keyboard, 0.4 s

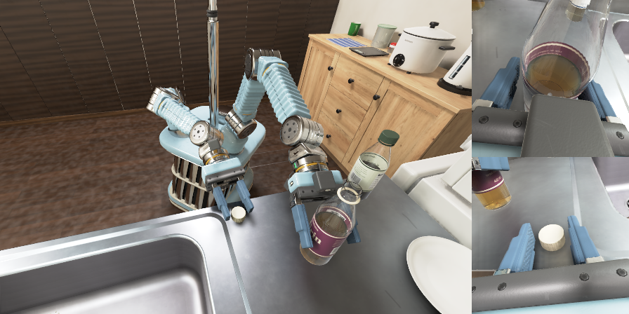R 26 420 293, 39 24 -89, -92 1 -40, 45. L 187 366 200, 12 38 -92, -99 0 -13, 78. Camera 1243, 3 66 75, 100 -5 0

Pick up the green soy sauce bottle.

R> a6 r14 w13 L> a4 r9 w25
